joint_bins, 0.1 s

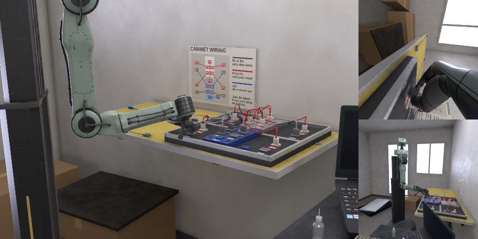R joints -4 -7 107 65 -84 -143, 472 241 62, 64 57 -52, -64 77 5, 9, tips 20 36 148, 21 74 150, 9 54 76, -13 52 68. Torso joints 731. Base. Camera 161 -1481 531, 15 96 -24, 99 -16 -2

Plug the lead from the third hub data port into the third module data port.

128 128 128 128 128 128 0 128 128 128 128 128 128 128 128 128 128 128 128 128 128 128 128
